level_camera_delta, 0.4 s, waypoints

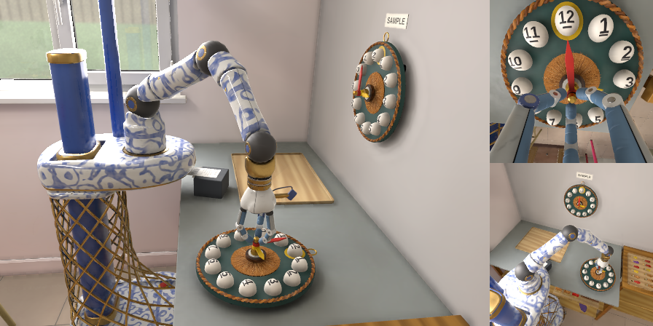R 48 553 835, 0 100 0, -26 0 -97, 19, tips 0 -17 147, 15 8 146, -16 8 147. Base. Camera 660, 1 38 92, 100 -3 0

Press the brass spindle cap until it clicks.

R500496499500500500503t500498500i502501500m500501500 B500500500
